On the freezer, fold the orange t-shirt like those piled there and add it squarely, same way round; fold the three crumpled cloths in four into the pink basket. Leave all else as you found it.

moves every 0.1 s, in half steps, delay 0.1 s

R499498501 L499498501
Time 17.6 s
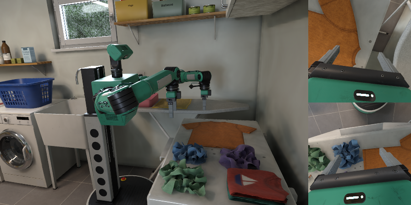C515 R518591521499600500524500597110e465548447 L581610603500600499524501597110e548567691

R501484479499502499500 L487476493
R508464443497506494500 L469444480500500497500
R514448418497508492500 L456420470499500496500
R514444409497508492500 L451414467499500496500
R516444411497508492500 L453414470499500496500
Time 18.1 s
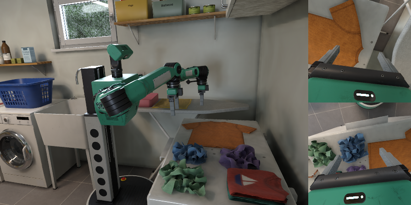C515 R521584509503600498528501596110e459549444 L574598599502600499524501597110e549563689

R517444412497508492500e460496489 L455416469500500497500e497432475
R516444414497508492500e466492492 L456416470500500497500e492420475
R516444414496508493500 L453414470499500496500e490424473
R516444414496508493500 L452416472499500496500e484422473
R516444414497508492500 L455416472e484428470
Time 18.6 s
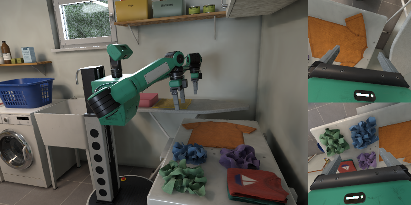C515 R525570486509599496534500594110e448548441 L562576591506600498524500597110e548546683

R516444414496508490500 L455414472500500497500e477422472
R517446415494508492500 L455414472499500496500e473422470
R511458438497506494500 L466436480e479444479
R503478472 L483470492e493480487
R501494499
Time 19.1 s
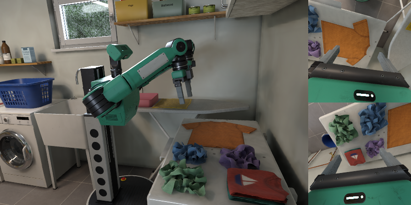C515 R529557465516599494540499592110e444547441 L552557584509600498524500597110e542526676

hold
hold
hold
hold
R496496504 L496498504
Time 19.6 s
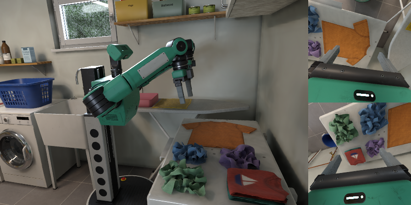C515 R529557466516599494540500592110e444547441 L552557584508600498524500597110e542526675

L496498504
R496496504
L497498503
L497498503
R497498503499502499500 L497498506500498500500
R493500499499512499500 L497498523501488499500
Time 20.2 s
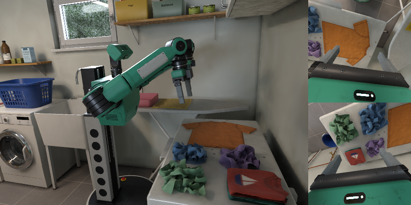C515 R529557466516599494540500592110e444547441 L552557584508600498524500597110e541526676

R486504492500526500500 L497498545500476497500
R479506487500534500500 L496498558500468497500
R479506487497538500500 L496498561503466497500
R477506486497538500500 L496498561503468497500e476484544
R479508484500536500500 L497498559503468497500e466472548
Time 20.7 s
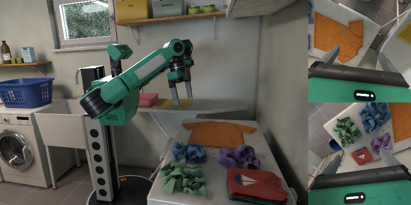C515 R525559463514598489560500580110e441548440 L552557594510599501504499600110e539525684

R477508486500536500500 L496498561503466497500e467476547
R479506487500536500500 L496498561503466497500
R479506487500536500500e484496499 L496498561503466497500
R480508486500536500500e483490500 L496500561503466497500
R477506486499536499500e486494500 L496498561503468497500
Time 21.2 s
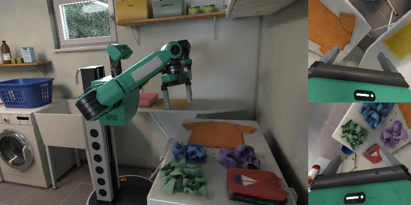C515 R520561459510598485583501556110e437549439 L551557609512599507473497596110e531521696

R476506487497536500500e490500499 L494498559503468497500e473494541
R479508487499536501500e490500499 L494498559503466497500e463484540
R480508486500538500500e489496500 L494498559503466497500e465488541
R477506486499538499500e483494500 L496498561503468497500e470500538
R476506487499536499500e483492500 L496498561503468497500e476506538
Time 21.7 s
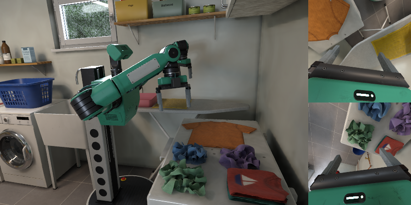C515 R515564455504598482597501526110e433548439 L550557625511599512445496584110e523519708

R479506487500536500500e484490501 L494498559503466497500e470500535
R479506487500536500500e484490501 L494500559503466497500e463492534
R477506486500536500500e484490501 L494498559503468497500e465496533
R477506486497536500500e484492501 L494498559503468497500e472504534
R477508486497536500500e487492501 L494498559503466497500
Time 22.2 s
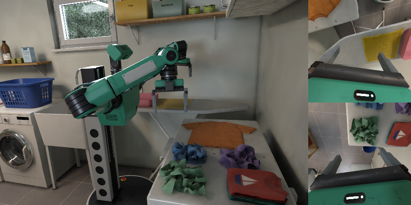C515 R510566451498598481600501493110e428546439 L550557640509598518423496564110e515519717

R479508487500536500500e484492501 L494500559503466497500
R479508487500536500500e484492501 L494500559503468497500
R479506487499536499500e486492503 L494498559503468497500
R476506487499536499500e486492503 L494498557503466497500
R476506487500538500500e486492503 L494498559503466497500
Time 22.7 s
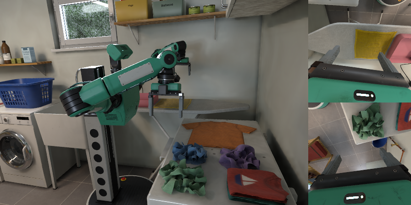C515 R505569447492598482592501461110e423545439 L549557655506597522407497538110e508523726

R477508486499538501500e487494501 L494498559501468496500
R479508487499536501500e487494501 L493500558503468497500
R479506487499536499500e486494503 L494500557503466497500e469504523
R479506487499536499500e486496503 L494498557503468497500e460494520
R483504492500524500500e493498501 L494496540503478497500e470492513
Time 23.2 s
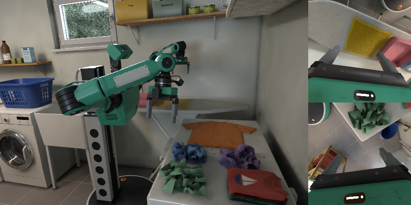C515 R499571443486598485574500432110e419543440 L548557670501597525400499508110e501528734

Re499496501
hold
L500500500500500500500
hold
hold
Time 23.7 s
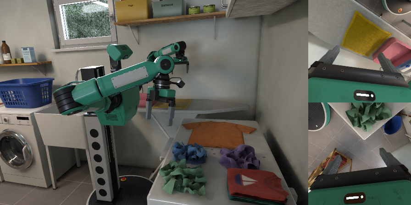C515 R498572442484598487566501425110e418543440 L548557675499597526400500498110e497527736

B502498500
B510492500
B523482500
R503504494 B534473500
B541467500
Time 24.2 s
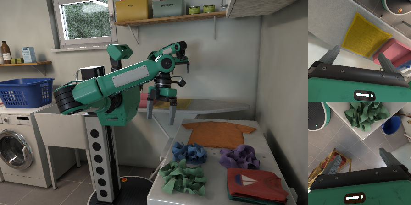C515 R500571439485598486566500425110e421543436 L550557672500597525400501498110e501527732

B542466500
B538470500
B529477500
B516488500
hold
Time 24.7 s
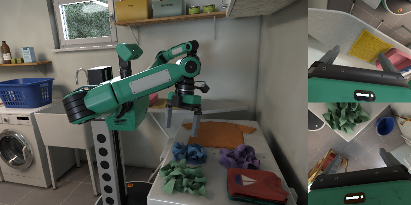C515 R517573417484598487566501425110e436544416 L567557649499597526400500498110e516527712

hold
R496494507499500499500
hold
hold
hold
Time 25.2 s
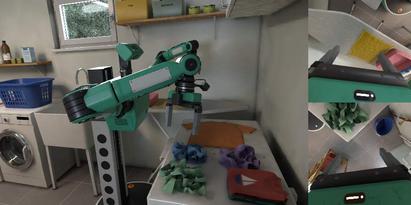C515 R517571417485598486566500425110e437544415 L566557650500597526400500498110e517527711

hold
hold
hold
hold
R504506521501498499497 L496508496499516501497
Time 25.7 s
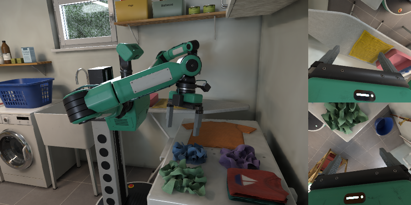C515 R517572417484598486566500425110e437544415 L567557650500597526400500498110e517527711

R508512542501496499495e514508497 L494518492497532503495
R508514554501494499500e518512496 L493524490497540503500
R508516554503494497497e517508497 L494524489497540503497
R510514552503494497500e516500499 L494522489497540503500
R511514551503494497497 L493522490497540503497
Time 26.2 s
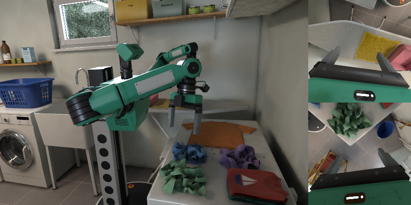C515 R519575426486598487569500427102e439545414 L566561647504597524403498523102e517530712

R510514552503494497500 L493524490497540503500
R510516552503494497497 L493524487496540504497
R510514552501494499500 L493524487496538504500
R510514552503494500500 L493522487497538503500
R510514552504494499500 L493522490497540503500
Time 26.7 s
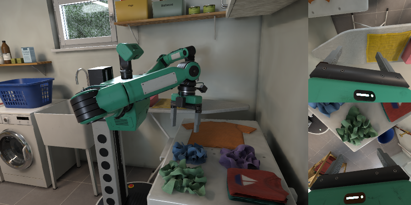C515 R522579439488599488573500431096e444544414 L565568644509598519418496557096e518535714

R510516549503494497495e518482507 L492522489496540501495e496514507
R508516551503494497500e518480507 L492524489496540501500
R508514551503494497497 L492522489497540503497
R510514552503494497500 L493524487496540504500
R511514551503494497497 L494524486496538504497
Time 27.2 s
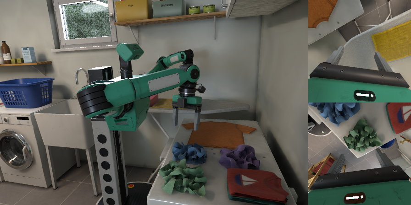C515 R525583453490599489576500435088e449539416 L563574641512598513443496582088e517539716

R510516552503494497500 L493522487497538503500
R510516552503494497500 L490522487497540503500
R510514552503494497500e533478513 L490522487497540503500
R508514551504494499495e533476516 L492522489497540503495
R508514551503494500500 L492522489497540503500
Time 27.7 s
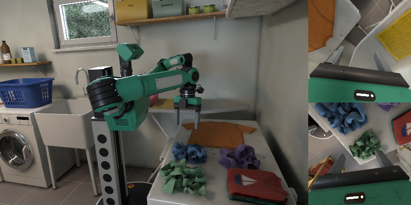C515 R528588466493599491579500439085e456535418 L562581637512599506476497597085e517544718

R510516549501494499497 L490522487497538503497
R511516551503494497500 L492522486497538503500e500506503
R510516549503494497496 L492522486497540503497e501506501
R507518544503492497500 L489524477497540503500e507500496
R507520538503492497497 L487526470500538503496
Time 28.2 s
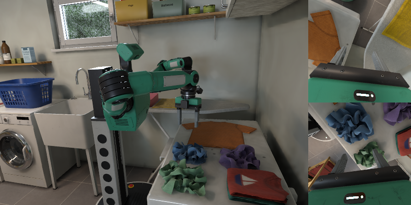C515 R531592479495600492583500444073e465530422 L560587634511599499512499599074e517547719

R507524533504494499500 L486526466501538501500
R508524531503494500496 L487526465503540500497
R507524533501494499500 L487528465503540500500
R507522533501494499497e531492514 L487528465501540501496
R507524533501494499500e531492514 L486526466501540501500
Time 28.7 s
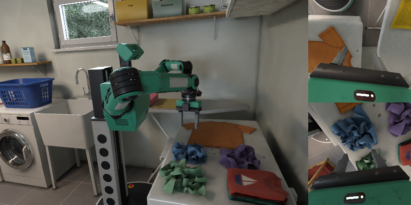C515 R534598488496600494586500449066e474529425 L558594625509600498546498589067e523544715

R507524533504494499496e533496516 L486526466501538501497
R507524533504494499500e534500514 L487526465501538501500
R507524533501494499497 L487526465501540501497
R507522533501494499500 L487526465501540501500
R507522533501494499496 L486528466501540501496e533486467
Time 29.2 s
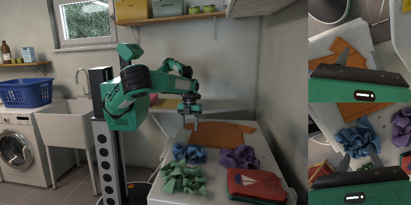C515 R536605497497600495589500454056e482528429 L555602616506600497575498566057e530541709

R507522533503494497500 L486528466501540501500
R507524533504494499496 L487526465501538501497
R507524533503494500500 L489526466501538501500
R507524533501494499497 L489526466501540501496
R507524533501494499500 L486526466501540501500
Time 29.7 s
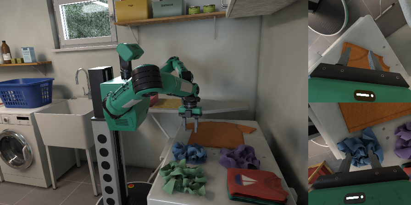C515 R539611505498600497591501458048e491529433 L552609607503600497593498536050e539539700

R506522534501492499496 L486526466503540500497
R507522533504492499500e534504523 L486528466503540500500e537494455
R507524533504494499497 L489528466501538501496
R507524533501494499500 L489526466501538501500
R507522533501494499496 L489526466501538501497
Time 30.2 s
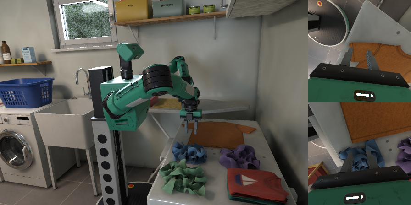C515 R541618514499600499593501464038e500530439 L549617598501600499600499500039e549538689

R507522533501494499500 L487528467501540501500
R506522531503494500500 L487526467501538501500
R503514520 L490514479500524500500
L494504492500508500500
R497498500500500497500 L497498500
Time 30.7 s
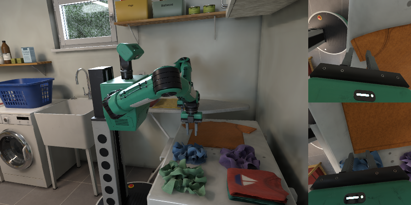C515 R543624521499600500595501469034e508532444 L546624590500600500595500469036e557540678

hold
hold
hold
hold
R499498499 Le500494497
R500498497 L499498499
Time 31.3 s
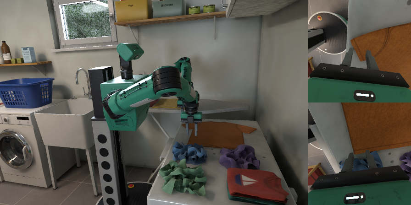C515 R543624521500600500595500469034e508532444 L546624590500600500595500469036e557540678

hold
L500500500
hold
hold
R497518500 L500518500
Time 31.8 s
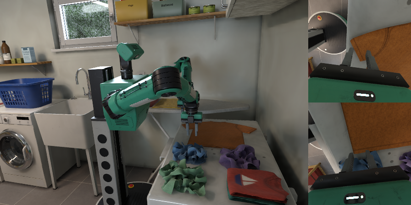C515 R544624521500600500595500469034e508532444 L547624590500600500595500469036e557539678

R499538499 L501536501
R500548500 L501548501
R500546500500502500500e518522507 L501544501500502500500
R497534500e514514508 L499534501
R497522500 L499522501
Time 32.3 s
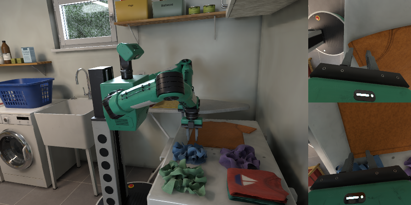C515 R544633520500600500595500468034e511537445 L547633590499600500595501468036e559544676

R497514500 L497514500
R499514501 L499512499
R499508501 L497508500
hold
hold
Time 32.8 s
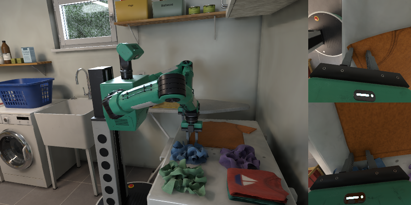C515 R544637521500600499595500468034e512538446 L547636590500600500595500468036e560546676

hold
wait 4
R501504499501500501494 L500504500500500500493
R504504499501500501490 L504502499500500500490
R504504499 L506502497500500500494
R504504499500500500492 L506504497500500500490
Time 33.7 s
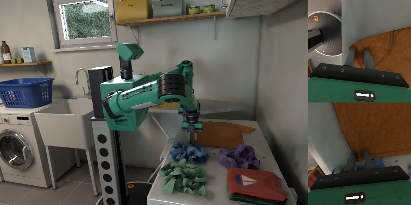C515 R544637520500600500595500468024e512539445 L548636590500600500595500468026e560547676

R506504497 L506502497
R504504496500500500495 L504502499500500500495e501496493
R504504496 L506504497
R504504496500500500497 L507504499500500500497
R506504497 L507502499
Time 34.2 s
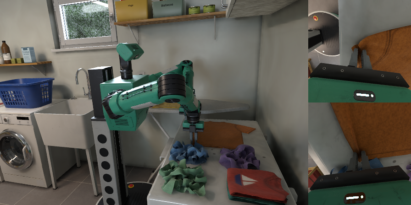C515 R546637520500600500595500468011e512539445 L549636589500600500595500468011e560546675

R506504497500500500497 L507504499501498499497
R504504499
L501502499500500500500
hold
L501504501
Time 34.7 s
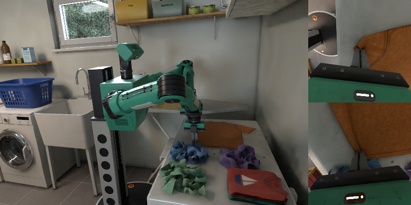C515 R547637520500600500595500468004e513539445 L551636589500600500595500468003e561546674

R499504499 L500504500500500500490
hold
L499504501
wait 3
R499500499 L499500501
R499494499 L499494501
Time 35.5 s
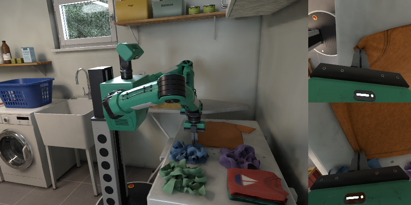C515 R547637520500600500595500468004e513539445 L551636589500600499595500468002e561546675

R500488500 L500488500
R500482500 L500482500
R500484497 L500484500
R499490499 L500490500
hold
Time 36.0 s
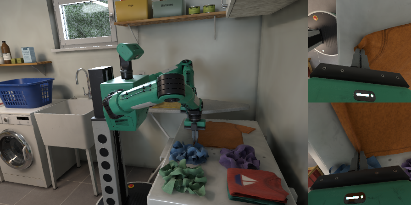C515 R548634519500600500595500468004e511538445 L551633589500600500595500468002e560545675

hold
hold
hold
R500496500503500506500 L506482497501500504500
R504492499504500510500 L516468493504500510500
R506490497504500513500 L524460490504500513500
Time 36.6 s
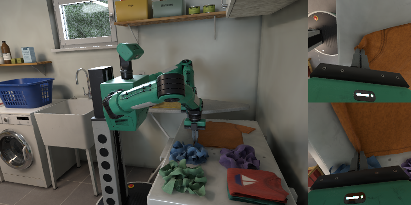C515 R548633519499600500595501468004e511538444 L552632589499600500595501468002e560544676

R504492496504500513500 L528462489504500513500
R506492497504500513500 L533464490504500513500
R506492497504500513500 L534466489504500513500e506490480
R508492497504500513500 L538468487504500510500
R510494496503500511500 L541472484504500510500
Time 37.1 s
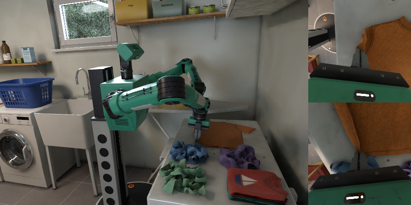C515 R550631519487599504594513468004e512541444 L560623586487599504594514468002e560542673

R508494494503500511500 L542476486504500513500
R508496497504500513500 L545480486504500513500
R510496496504500513500 L547484484504500513500
R510496496504500513500e511510508 L545490483504500513500e517506460
R510498496504500513500 L545494483503500511500e517506458
